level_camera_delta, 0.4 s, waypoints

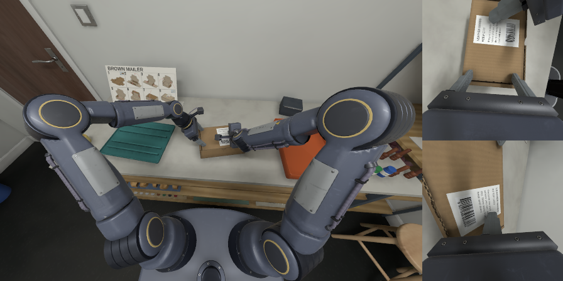R 99 557 483, -11 66 74, -10 -75 65, 0. L -45 558 456, 50 86 10, 14 3 -99, 89. Base. Camera 648, 0 79 61, 100 0 0

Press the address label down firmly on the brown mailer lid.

R509506437499500500500 L500508500499500501501 B500500500
